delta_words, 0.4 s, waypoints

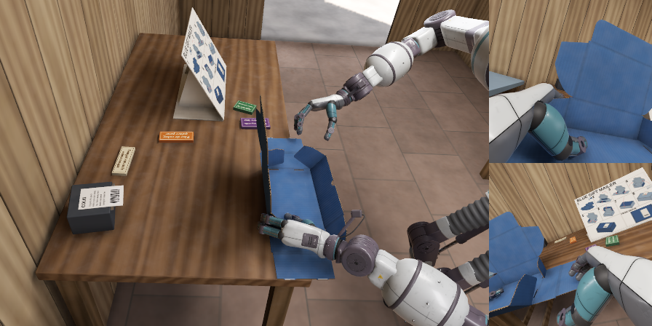R 308 847 1119, -24 57 -79, -96 -5 26, 79, tips 21 9 153, 30 108 155, 6 108 155. L 154 872 722, -41 53 75, 91 33 26, 56, tips 35 -22 152, 30 -100 155, 6 -98 154. Base. Camera 1673, 5 67 74, 100 -7 0

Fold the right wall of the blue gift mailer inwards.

R right 6 down 50 away 27 tipnear 5 cw 6 tipright 2 open 11t500494500i500505500m500506500 L left 1 down 8 tipnear 1 open 5t486505501i500501500m500501500 B500499500
